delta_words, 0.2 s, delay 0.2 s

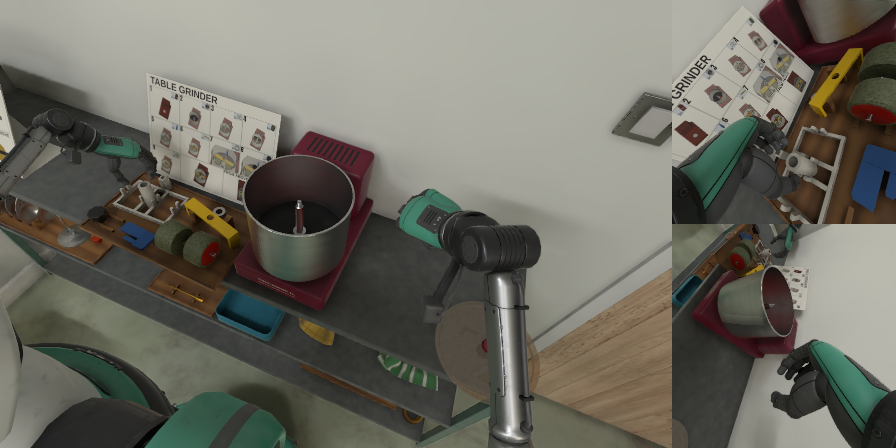R 191 474 362, 38 82 42, -75 1 67, 26, tips 15 26 124, 21 67 125, 4 67 125, -13 68 122, -27 70 109. L -481 709 691, 1 100 0, -88 1 -48, 46, tips 15 -16 124, 21 -77 126, 4 -77 125, -12 -78 121, -27 -80 109. Base. Camera 833, 6 78 62, 100 -8 0

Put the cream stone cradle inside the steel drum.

R right 0 tipaway 0 close 1t500500500i501500500m500501500r500500500l500501500 L right 2 down 9 away 1 close 1t500500500i500501500m500501500r500501500l500500500 B500500500
